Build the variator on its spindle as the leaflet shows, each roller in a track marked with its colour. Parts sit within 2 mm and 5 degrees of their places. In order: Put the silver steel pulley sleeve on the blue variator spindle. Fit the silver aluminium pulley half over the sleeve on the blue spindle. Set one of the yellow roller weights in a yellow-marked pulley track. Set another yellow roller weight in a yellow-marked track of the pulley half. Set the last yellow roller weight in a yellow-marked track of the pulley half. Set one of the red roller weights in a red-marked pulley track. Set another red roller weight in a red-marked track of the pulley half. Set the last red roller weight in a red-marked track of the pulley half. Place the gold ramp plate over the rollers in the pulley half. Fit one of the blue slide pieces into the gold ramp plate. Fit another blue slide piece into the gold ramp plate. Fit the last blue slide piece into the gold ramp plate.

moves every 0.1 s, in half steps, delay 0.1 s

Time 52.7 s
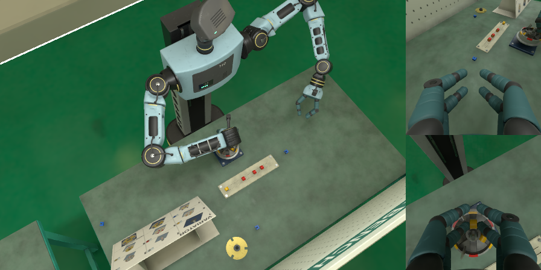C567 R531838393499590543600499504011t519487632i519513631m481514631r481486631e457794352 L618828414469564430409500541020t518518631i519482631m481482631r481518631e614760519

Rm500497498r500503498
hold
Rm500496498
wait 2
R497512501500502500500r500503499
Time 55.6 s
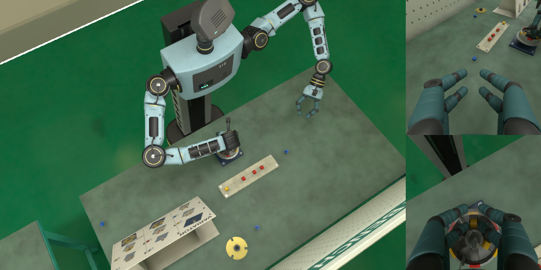C567 R531844393499590543600500502017t519484632i519516631m481516631r481484631e456796353 L619829414469564430409500541020t518518631i519482631m481482631r481518631e614760519

R496450500m500501500 L458504464503506499500
R487436495502506501500 L429510440503514499500
R475440486504516500500 L407512420503518499500
R451456467509534499500 L393514406501520498500
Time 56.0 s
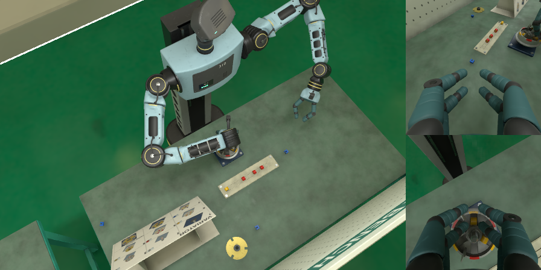C567 R531838393499590543600500502017t519484632i519516631m481517631r481483631e456794352 L613829409467565432410500544020t518518631i519482631m481482631r481518631e616763516

R426470449513550499500r500501500 L387512399501520498500
R407482435516560498500 L385510394501520498500
R398488431517566496500 L383510393501520496500
R398494431517566494500 L383512393501520496500e492636363
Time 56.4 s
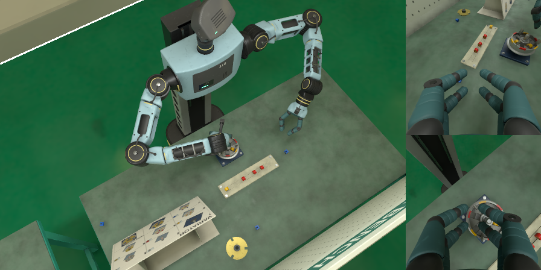C567 R521832385511588547597499478017t519484632i519516631m481517631r481483631e438791354 L595832394458566437416499555020t518518631i519482631m481482631r481518631e622787504

R400496432516566493500 L383514393501520496500e481604353
R402496433514564493500 L381514394501522496500
R401494435512564492500 L380514396501522496500
R401494435513564490500 L380514396501522496500
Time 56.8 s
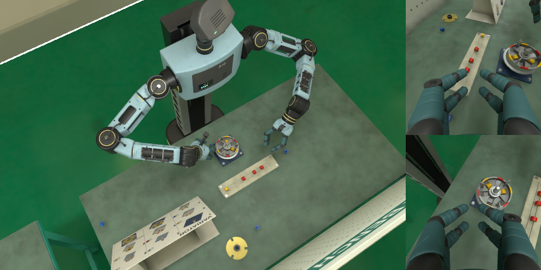C567 R505831374533582547582499443017t519484632i519516631m481517631r481484631e413783368 L576835376452567444423499564020t518518631i519482631m481482631r481518631e620808481

R403496435511562489500 L382516397501522496500
R403496435509562488500e440436603 L382516397500522496500
R402496437507562488500e454448598 L385516400500522496500
R404494438506562485500 L388516404500522496500
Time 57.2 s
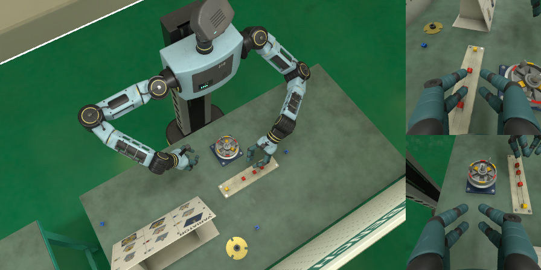C567 R490830363553576536556500417017t519484632i519516631m481517631r481484631e399770385 L556837358446569451432499574020t518518631i519482631m481482631r481518631e611815456

R403494440506562485500 L393518408500520496500
R403496442504562484500 L401522413500518496500
R405496443503560486500 L414524425500516496500
R415496449501556487500 L439532448
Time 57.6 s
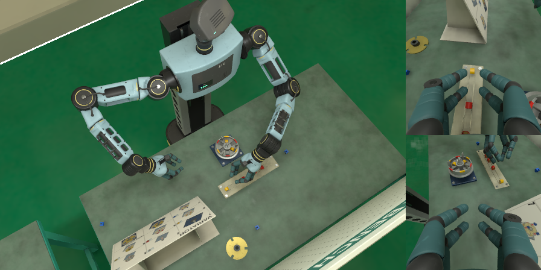C567 R474829351570570517523500403017t519484632i519516631m481517631r481484631e393764401 L538841342442570459442500581020t518518631i519482631m481482631r481518631e597814436

R428496458500546489500 L466534471498506499500
R454496475499530493500 L488528491498502499500
hold
R494498498 L501506503
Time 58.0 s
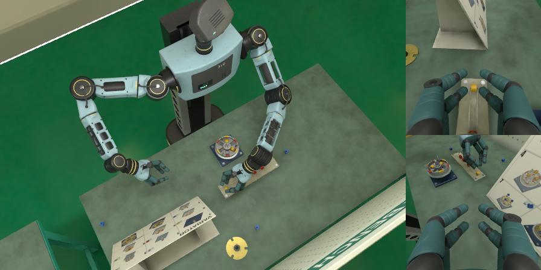C567 R461829343576565497496500400017t519484632i519516631m481517631r481484631e392762410 L530846335441571462446500584020t518518631i519482631m481482631r481518631e587812429

R500500500500502500500
hold
L501500503
hold
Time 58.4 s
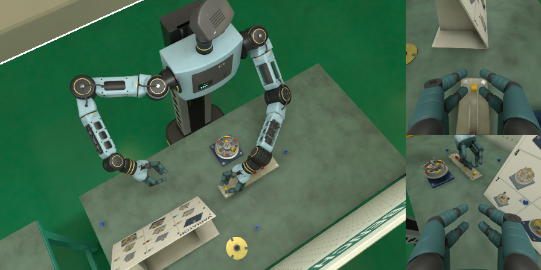C567 R460829342576564495493500400017t519484632i519516631m481517631r481484631e392762410 L530847335441571462446501584020t518518631i519482631m481482631r481518631e587813429

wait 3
R502498505 L503498503
hold
hold
R503498503
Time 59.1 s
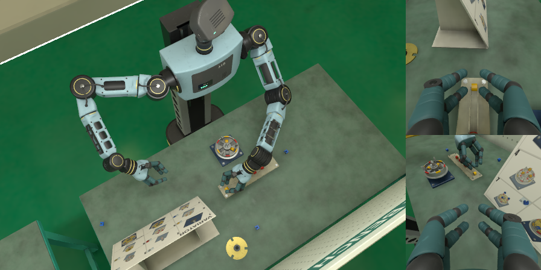C567 R461829343576564495493500400017t519484632i519516631m481517631r481484631e392762410 L530847335441571461446501584020t518518631i519482631m481482631r481518631e587813429

hold
hold
L495516502498500499500
L488532502494500498500
L488542502
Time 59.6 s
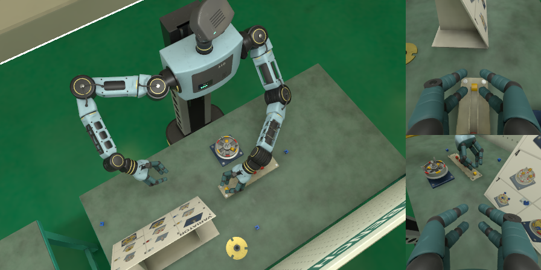C567 R461829343576564495493500400017t519484632i519516631m481517631r481484631e392762410 L530848335441571461446501584020t518518631i519482631m481482631r481518631e587813429

L493538501
L497526503498498499500
hold
hold
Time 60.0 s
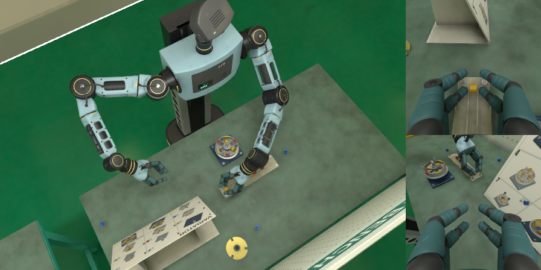C567 R461829343576564495493500400017t519484632i519516631m481517631r481484631e392762410 L528854335442570460446503584020t518518631i519482631m481482631r481518631e585815430

hold
hold
Lt500495500i500505500m500505500r500495500
hold
Lt500498500i500502500m500502500r500498500
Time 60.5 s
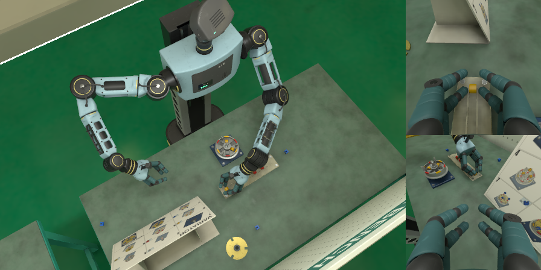C567 R461829343576564495493500400017t519484632i519516631m481517631r481484631e392762410 L528854335442570459445503584017t518516631i519484631m481484631r481516631e585816430

Lt500496499i500507498m500507498r500493498
L500486504t500492497i500513495m500513495r500487495e509490495
L501466507501500498500t500489496i500517493m500517493r500483493
L499444525504500495500t500502501i500497501m500500501r500500501
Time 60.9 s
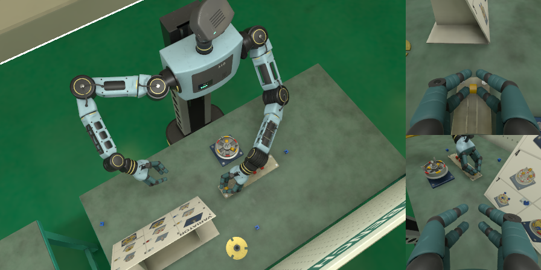C567 R461829343576564495493500400017t519484632i519516631m481517631r481484631e392762410 L528853335442571459445504584001t518510629i519492629m481487631r481513631e586815430

L494432558508500490500t500505502
L487428592513500484500
L486434617517500479500t500502501m500501500
L482442631520500478500m500501499
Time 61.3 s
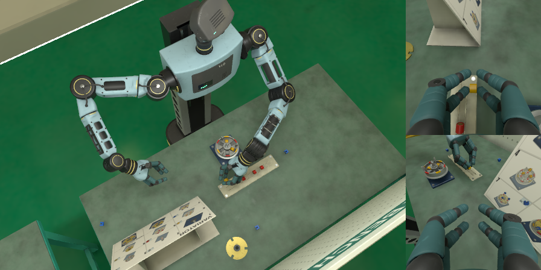C567 R461829343576564495493500400017t519484632i519516631m481517631r481484631e392762410 L527843345447576462445503584008t518513631i519488630m481485632r481514632e592813432

L483450635520502476500r500499499
L483462633520502476500m500502499
L484474627522502477500m500502499e522480504
L489494603518502481500r500499499
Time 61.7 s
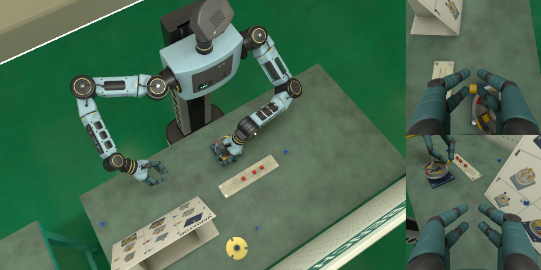C567 R461829343576564495493500400017t519484632i519516631m481517631r481484631e392762410 L525835366458586471446502584010t518513631i519487631m481486631r481514631e599810435

L493516571513502488500
L497526540m500502499
Lr500498499
L499510508503500499500
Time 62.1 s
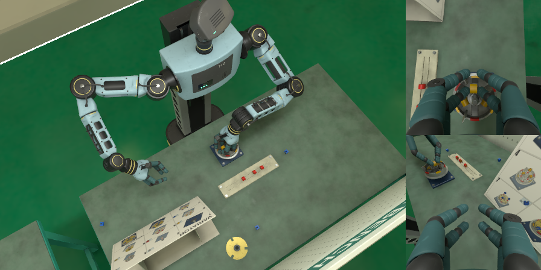C567 R461829343576564495493500400017t519484632i519516631m481517631r481484631e392762410 L524838378464590477446500584010t518513631i519487631m481486631r481514631e601809437

hold
hold
hold
L501498503r500497500
hold
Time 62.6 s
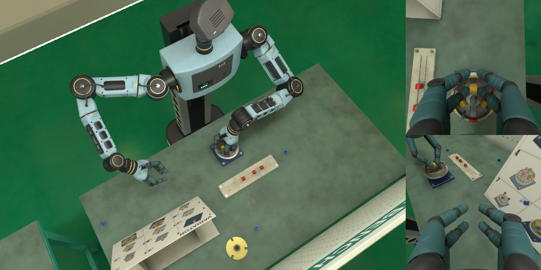C567 R461829343576564495493500400017t519484632i519516631m481517631r481484631e392762410 L523838378464591478446500584010t518513631i519487631m481486631r481514631e601810437

Lm500502500
hold
hold
Lm500503499
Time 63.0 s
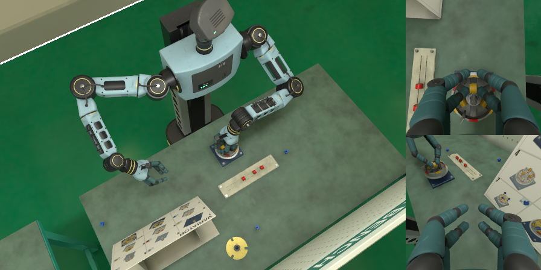C567 R461829343576564495493500400017t519484632i519516631m481517631r481484631e392762410 L523838378464591478446500584010t518513631i519487631m481486631r481514631e601810437

L499502502
L497514503498502499500r500497499
L497526503498504499500m500503499
L497530503
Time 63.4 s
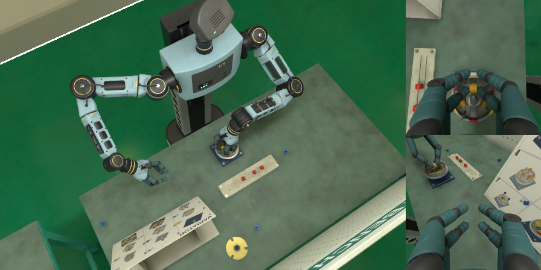C567 R461829343576564495493500400017t519484632i519516631m481517631r481484631e392762410 L523839378464591477446500584010t518513631i519487631m481486631r481514632e601810437

L499528504
Lm500504499r500497498
L501510503
L501502503
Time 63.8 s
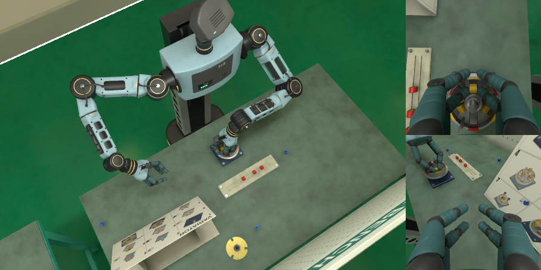C567 R461829343576564495493500400017t519484632i519516631m481517631r481484631e392762410 L523844378464591478448500585010t518513631i519487631m481486631r481513631e600812438

hold
hold
Lt500503500i500496500m500500499r500501499
Lm500499499
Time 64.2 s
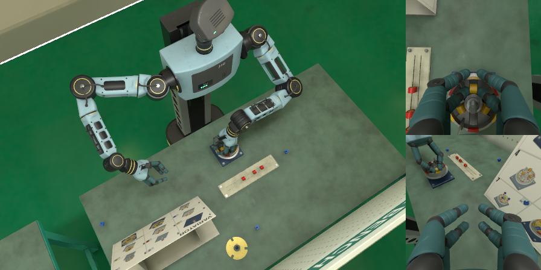C567 R461829343576564495493500400017t519484632i519516631m481517631r481484631e392762410 L523844378464591478448500585010t518513631i519487631m481487631r481514631e600812438

Lt500503500m500498499r500501499
Lr500501500
Lm500498500
Lr500501501
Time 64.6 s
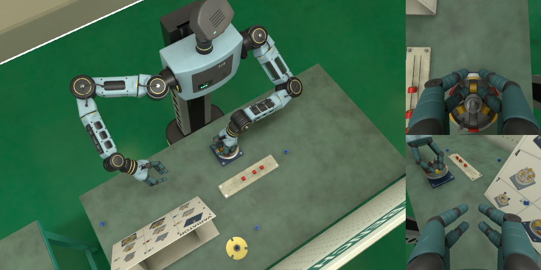C567 R461829343576564495493500400017t519484632i519516631m481517631r481484631e392762410 L523844378464591478448500585017t518516631i519483631m481485630r481515630e600812438

Lr500501501
Lm500499501
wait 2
Rt500498500i500502500m500501500r500498500 L499476502r500501500
L501452503
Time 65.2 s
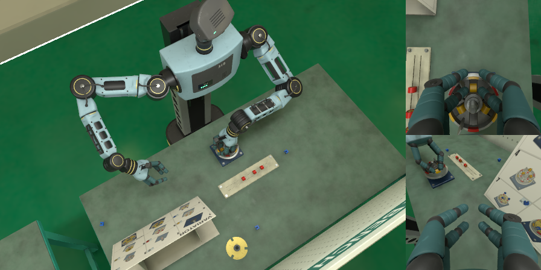C567 R461829343576564495493500400017t519484632i519516631m481517631r481484631e392762410 L523844378464591478448500585017t518517631i519483631m481483631r481516631e600812438

L505438498499494502500
Rm500501500 L513444494499486504500
L527462485495468507500
L545482475493452508500
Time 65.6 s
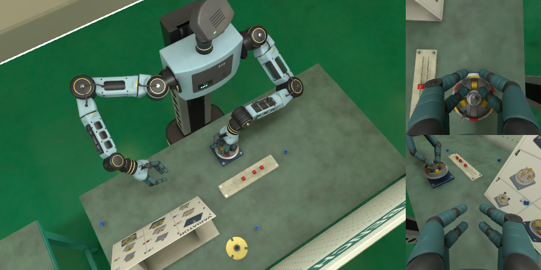C567 R461829343576564495493500400020t519482632i519518631m481518631r481482631e392762410 L524836378464590476445500584017t518517631i519483631m481483631r481517631e601809436

L558498467489438511500
L564506463487432510500
L569512463486428509500e518516535
L567512462484426509500
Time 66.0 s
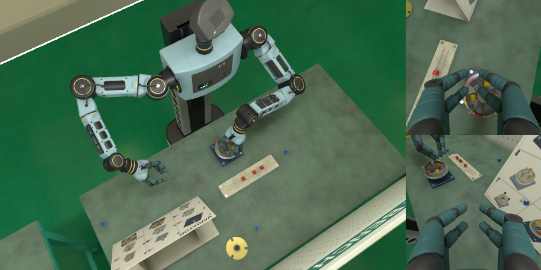C567 R461829343576564495493500400020t519482632i519518631m481518631r481482631e392762410 L532834372469587462422500563017t518517631i519483631m481483631r481517631e604811441

L568514465483424506500
L566514464481424503500
L565516466480424501500
L565516466480424501500
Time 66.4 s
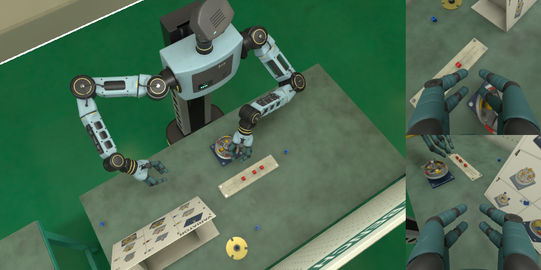C567 R461829343576564495493500400020t519482632i519518631m481518631r481482631e392762410 L543836365486582445403500525017t518517631i519483631m481483631r481517631e605814445

L565516466481424499500e476520495
L565518466482426497500e471518486
L560520468483430495500e462522483
L552524471483436493500e449536486
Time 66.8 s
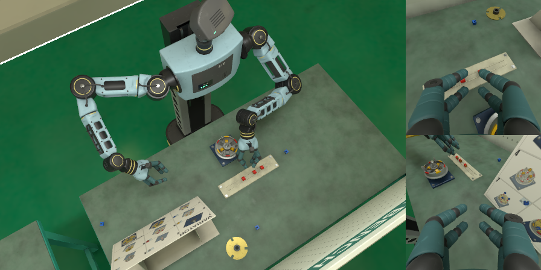C567 R461829343576564495493500400020t519482632i519518631m481518631r481482631e392762410 L555839358512576436402500482017t518517631i519483631m481483631r481517631e601818445

L536532480487452495500e445542497
L521538491493470495500e451542509
L510530497e468530511
hold
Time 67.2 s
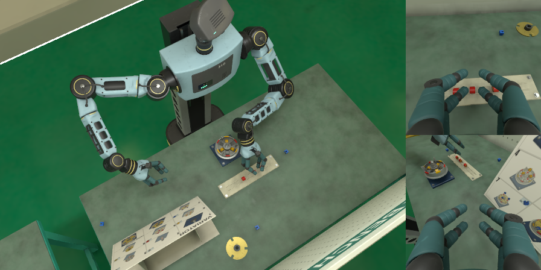C567 R461829343576564495493500400020t519482632i519518631m481518631r481482631e392762410 L563844354532571438411500454017t518517631i519483631m481483631r481517631e593824445

hold
L501500503498500499500
hold
hold
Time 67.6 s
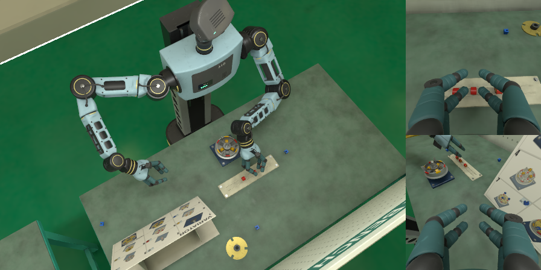C567 R461829343576564495493500400020t519482632i519518631m481518631r481482631e392762410 L563846354534571438412500452017t518517631i519483631m481483631r481517631e591826445

hold
L499518504t500502500i500499500m500498500r500501500
L499534504e485516511
L499544504e476524518
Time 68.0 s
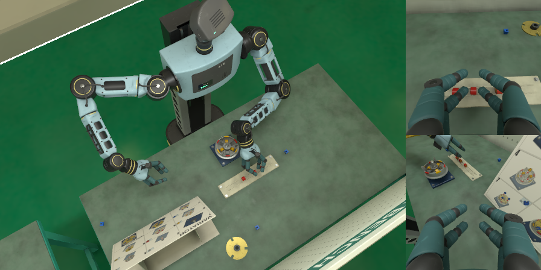C567 R461829343576564495493500400020t519482632i519518631m481518631r481482631e392762410 L563848354535570438412500452018t518517631i519483631m481483631r481517631e591826446

L499540502r500501500e478522517
L499526502500500500500
hold
hold
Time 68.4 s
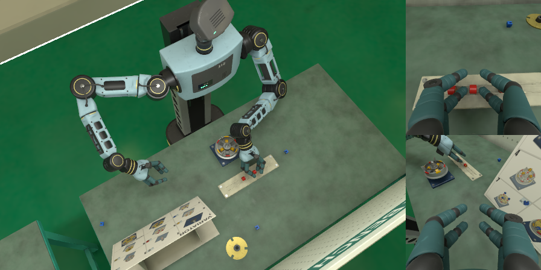C567 R461829343576564495493500400020t519482632i519518631m481518631r481482631e392762410 L563854354535571438413501452020t518519631i519482631m481481631r481518631e588829449

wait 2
Lt500495500i500504500m500505500r500495500
hold
Lt500497500i500502500m500503500r500498500
Lt500496498i500507498m500508497r500494498
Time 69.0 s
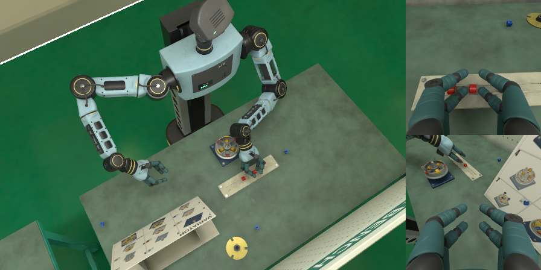C567 R461829343576564495493500400020t519482632i519518631m481518631r481482631e392762410 L563854354535571438412501452015t518515631i519484631m481484631r481516631e588830449

L500486504500502500500t500491496i500513495m500514494r500487495
L498462506500508500500t500489495i500517493m500517492r500483493
L489436511502522501500t500492497m500516493
L479414520506542502500t500506503i500492504m500499501r500500501
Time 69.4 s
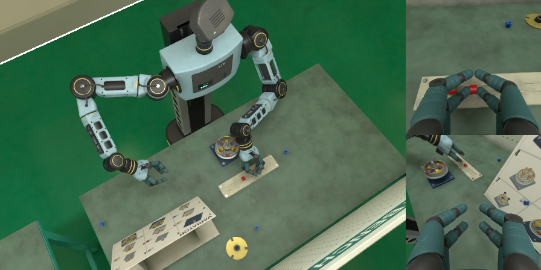C567 R461829343576564495493500400020t519482632i519518631m481518631r481482631e392762410 L563852354534571438412501453000t518508628i519494628m481488630r481513630e589829449

L471402525509560504500r500501501e549468500
L465398529510572502500m500499501e555460498
L462400530510578502500i500496501e552456493
L461402532511580500500r500499500e545454485
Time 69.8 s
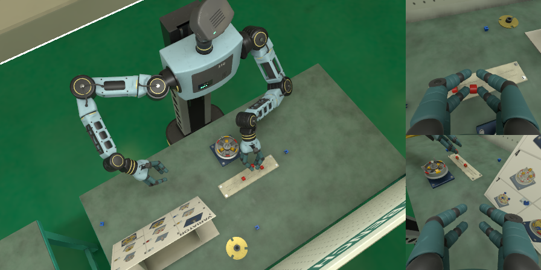C567 R461829343576564495493500400020t519482632i519518631m481518631r481482631e392762410 L558837357514574434402501480008t518513631i519488631m481486631r481515631e595825449

L459406533511580500500e536454480
L459412533512580498500r500498500
L459422533512580498500
L459436533512580496500r500498499
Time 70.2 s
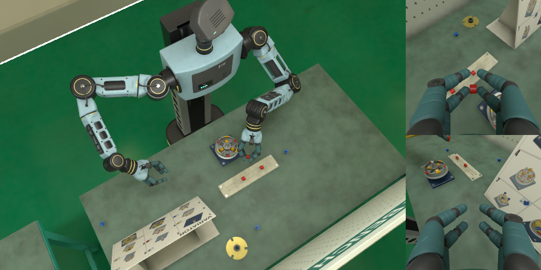C567 R461829343576564495493500400020t519482632i519518631m481518631r481482631e392762410 L550822362485577438403501525010t518514631i519487631m481486632r481514632e602818446

L458452535510580496500m500502499
L458466535510580496500
L457480537509580495500
L457494537509580493500m500502499r500498499
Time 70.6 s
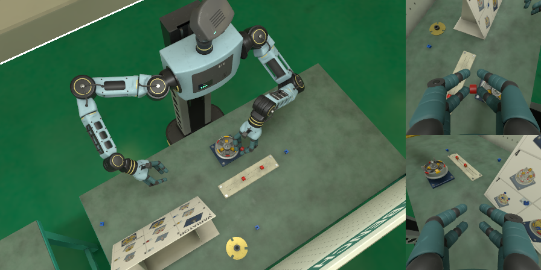C567 R461829343576564495493500400020t519482632i519518631m481518631r481482631e392762410 L543813368464582455424502565010t518514631i519487631m481486631r481514631e603812441

L459510538507580492500
L458524539507580492500m500502499
L458538539506580491500m500503499
L458548539504580491500
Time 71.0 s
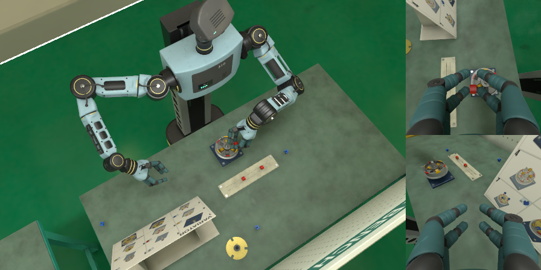C567 R461829343576564495493500400020t519482632i519518631m481518631r481482631e392762410 L536814374452585479460501592010t518514631i519487631m481486631r481514631e601809437

L460558540502580490500
L462562541500580489500
L462564541500578489500e483488478
L465566540500574489500r500497499e484484476
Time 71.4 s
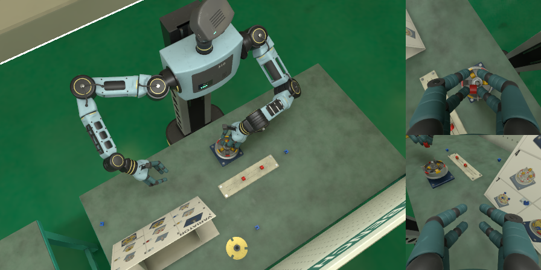C567 R461829343576564495493500400020t519482632i519518631m481518631r481482631e392762410 L529823381453588502506501600010t518514631i519487631m481486631r481514631e597810434

L471564534499562491500e486490481
L481560525498544495500
L490546515499526497500
L496526509
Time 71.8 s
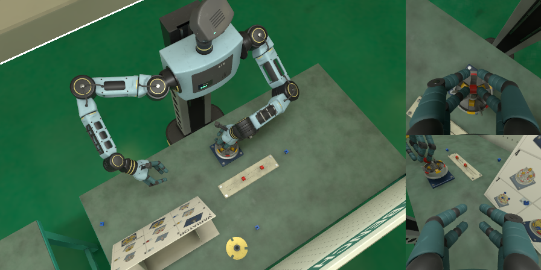C567 R461829343576564495493500400020t519482632i519518631m481518631r481482631e392762410 L523834387461590518542500591010t518514631i519487631m481486631r481514631e595808431

hold
Lm500504500
L501500503498500499500
hold
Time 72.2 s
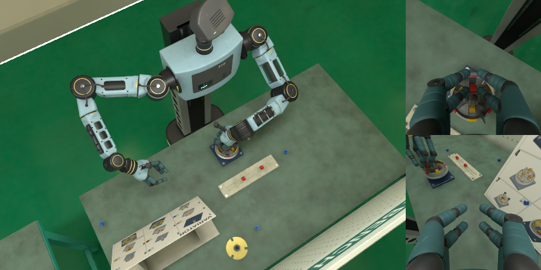C567 R461829343576564495493500400020t519482632i519518631m481518631r481482631e392762410 L523838388463591520547500588010t518514631i519487631m481486631r481514631e594809431

hold
Lr500496500
Lm500503498
hold
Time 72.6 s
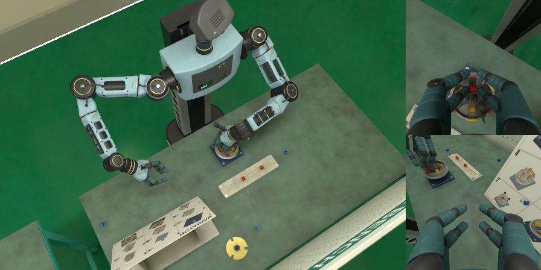C567 R461829343576564495493500400020t519482632i519518631m481518631r481482631e392762410 L523838388463591519547500588010t518514631i519487631m481487632r481514631e594809431

Lr500496499
hold
Lr500496498
L499504504
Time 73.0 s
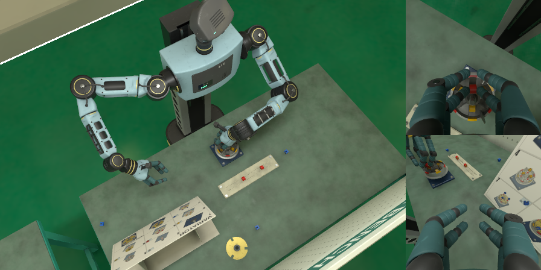C567 R461829343576564495493500400020t519482632i519518631m481518631r481482631e392762410 L523838388463591519547500588010t518514631i519487631m481486631r481514632e594809431

L496516505500502500500
L494528504500504500500
L494530504m500504498
L497524503r500497498
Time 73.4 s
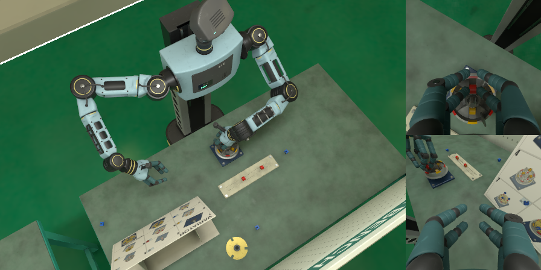C567 R461829343576564495493500400020t519482632i519518631m481518631r481482631e392762410 L522840388463591520547500588010t518514631i519487631m481486631r481513631e594810431

L499514502
hold
L501502503m500504499
hold
